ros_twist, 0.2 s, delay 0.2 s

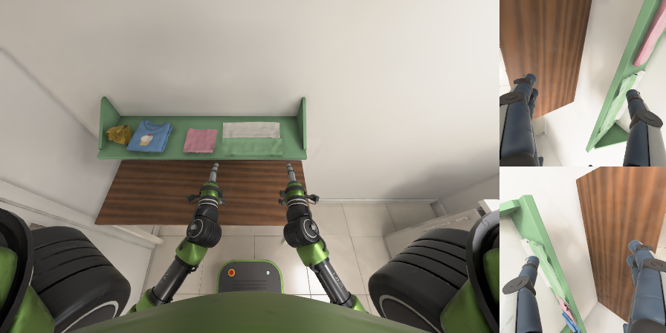R 421 -141 1178, 69 4 -72, -72 10 -68, 126, tips 0 -75 145, 12 74 147, -12 74 147. L 421 123 1178, 69 -5 -72, 72 9 69, 126, tips 0 75 146, 12 -74 147, -12 -75 147. Base. Camera 98 0 1834, 52 0 -85, 0 -100 0

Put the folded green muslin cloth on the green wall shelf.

right_twist: {linear: {x: -0.001, y: -0.004, z: -0.001}, angular: {x: 0.00, y: 0.00, z: 0.00}}
right_gripper: {position: 0.126}
right_thumb: {thumb_x: 0.000, thumb_y: 0.000, thumb_z: 0.000}
right_index: {index_x: 0.000, index_y: 0.000, index_z: 0.000}
right_middle: {middle_x: 0.000, middle_y: 0.000, middle_z: 0.000}
left_twist: {linear: {x: -0.002, y: 0.003, z: -0.003}, angular: {x: 0.00, y: 0.00, z: 0.00}}
left_gripper: {position: 0.126}
left_thumb: {thumb_x: 0.000, thumb_y: 0.000, thumb_z: 0.000}
left_index: {index_x: 0.000, index_y: 0.000, index_z: 0.000}
left_middle: {middle_x: 0.000, middle_y: 0.000, middle_z: 0.000}
cmd_vel: {linear: {x: 0.000, y: 0.000}, angular: {z: 0.00}}
